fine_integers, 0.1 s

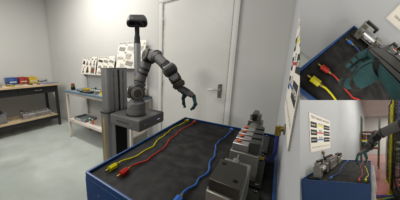R 482 -57 105, -8 18 -98, 100 3 -8, 29, tips 12 19 105, 18 60 105, 3 60 105. Base. Camera 853 -885 324, -59 78 -20, 80 60 0
48197,-5703,10453,-20669,-21063,-1107,2853,1241,1854,10453,1769,5970,10515,347,5964,10502,0,0,0

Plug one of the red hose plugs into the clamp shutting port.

50356,-4168,7161,-20570,-20983,-1396,2832,1297,1887,10398,1767,5986,10518,349,5979,10508,0,1,0
